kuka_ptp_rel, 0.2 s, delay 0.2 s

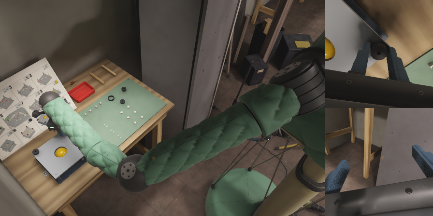R joints -44 21 -20 101 164 -30 -7, 243 -120 693, 80 58 -14, 59 -73 34, 110. L joints 37 57 -36 69 63 -85 -143, 783 721 937, 0 0 -100, 60 -80 0, 30. Torso joints 892. Base. Camera -17 894 1983, 44 -45 -78, -69 -72 3

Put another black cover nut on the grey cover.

L: PTP_REL {A1 0.17, A2 0.44, A3 0.20, A4 0.79, A5 0.24, A6 -0.68, A7 0.33}
L: GRIP(41.7)
